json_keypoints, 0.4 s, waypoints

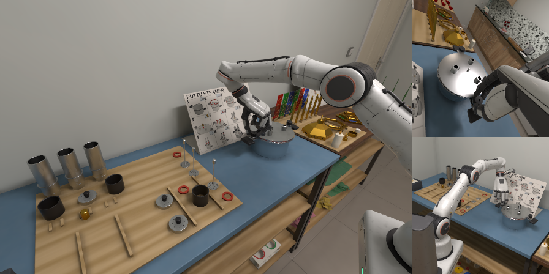R 630 -269 133, 0 0 -100, -94 -34 0, 19, tips 21 47 176, 34 86 178, 9 87 177, -14 61 80, -31 59 73. Base. Camera 383 532 571, 46 -73 -50, -84 -54 2
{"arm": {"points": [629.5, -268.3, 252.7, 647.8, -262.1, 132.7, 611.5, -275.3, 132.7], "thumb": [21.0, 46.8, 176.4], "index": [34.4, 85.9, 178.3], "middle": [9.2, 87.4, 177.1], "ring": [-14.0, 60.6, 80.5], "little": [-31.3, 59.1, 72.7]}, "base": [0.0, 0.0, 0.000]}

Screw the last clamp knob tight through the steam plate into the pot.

{"arm": {"points": [629.8, -268.4, 253.0, 649.7, -261.0, 133.0, 609.9, -275.6, 133.0], "thumb": [21.1, 44.3, 176.3], "index": [34.2, 88.7, 178.4], "middle": [9.2, 89.8, 177.7], "ring": [-13.9, 59.4, 81.6], "little": [-30.5, 58.0, 74.1]}}
